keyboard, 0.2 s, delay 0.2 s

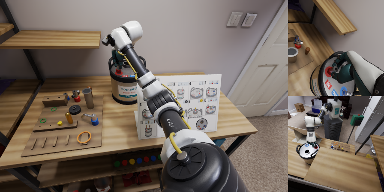R -107 371 660, 0 100 0, -55 0 83, 14, tips 14 33 124, 24 62 125, 6 62 125, -10 40 61, -21 40 55. Base. Head -56 38. Camera 609, 5 65 75, 100 -7 0

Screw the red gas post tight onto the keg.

> e23 x14 thumb 0 1 0 index -1 -2 0 ring 0 1 -2 little 0 1 -1
